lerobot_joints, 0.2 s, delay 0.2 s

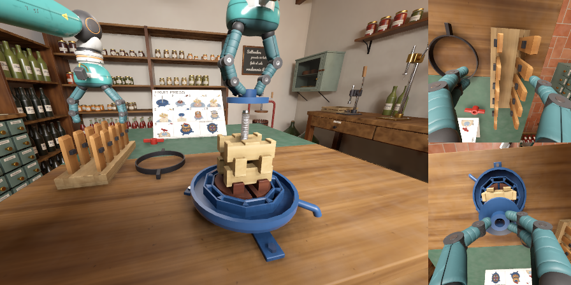R joints 119 12 -81 44 -70 94 111, 504 107 255, 0 1 -100, -59 80 1, 23, tips 0 -22 145, 12 17 146, -12 19 146. L joints 82 83 -72 64 -82 92 128, 487 545 173, -3 3 -100, -61 79 4, 105, tips 0 61 146, 12 -61 147, -12 -61 147. Torso joints 482. Base. Head 24 17. Camera 194 38 242, 87 39 -30, 41 -91 0
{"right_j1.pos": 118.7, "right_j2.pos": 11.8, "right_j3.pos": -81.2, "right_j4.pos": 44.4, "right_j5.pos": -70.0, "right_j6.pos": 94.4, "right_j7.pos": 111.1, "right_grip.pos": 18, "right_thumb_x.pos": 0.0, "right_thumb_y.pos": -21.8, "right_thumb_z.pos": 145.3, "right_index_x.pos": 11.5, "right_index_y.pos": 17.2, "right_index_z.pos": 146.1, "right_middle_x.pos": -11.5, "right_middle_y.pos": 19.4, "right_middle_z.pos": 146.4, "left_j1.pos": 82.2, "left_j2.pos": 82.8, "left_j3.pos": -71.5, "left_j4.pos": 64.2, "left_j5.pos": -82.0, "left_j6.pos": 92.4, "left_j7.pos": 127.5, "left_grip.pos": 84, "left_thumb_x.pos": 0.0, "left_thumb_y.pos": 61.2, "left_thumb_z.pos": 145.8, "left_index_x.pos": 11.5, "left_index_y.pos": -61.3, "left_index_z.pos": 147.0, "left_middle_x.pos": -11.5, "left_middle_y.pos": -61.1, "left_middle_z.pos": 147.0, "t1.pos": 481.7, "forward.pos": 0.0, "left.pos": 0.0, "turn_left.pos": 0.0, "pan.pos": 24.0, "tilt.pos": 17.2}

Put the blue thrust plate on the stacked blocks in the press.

{"right_j1.pos": 115.4, "right_j2.pos": 12.7, "right_j3.pos": -82.3, "right_j4.pos": 49.0, "right_j5.pos": -71.2, "right_j6.pos": 90.4, "right_j7.pos": 113.3, "right_grip.pos": 6, "right_thumb_x.pos": 0.0, "right_thumb_y.pos": -2.6, "right_thumb_z.pos": 138.1, "right_index_x.pos": 11.5, "right_index_y.pos": 2.7, "right_index_z.pos": 140.2, "right_middle_x.pos": -11.5, "right_middle_y.pos": 1.6, "right_middle_z.pos": 139.6, "left_j1.pos": 81.9, "left_j2.pos": 82.7, "left_j3.pos": -71.6, "left_j4.pos": 64.3, "left_j5.pos": -82.0, "left_j6.pos": 92.0, "left_j7.pos": 127.7, "left_grip.pos": 64, "left_thumb_x.pos": 0.0, "left_thumb_y.pos": 52.3, "left_thumb_z.pos": 145.6, "left_index_x.pos": 11.5, "left_index_y.pos": -44.5, "left_index_z.pos": 146.9, "left_middle_x.pos": -11.5, "left_middle_y.pos": -44.3, "left_middle_z.pos": 146.8, "t1.pos": 481.8, "forward.pos": -0.1, "left.pos": 0.1, "turn_left.pos": 0.0, "pan.pos": 23.9, "tilt.pos": 17.2}
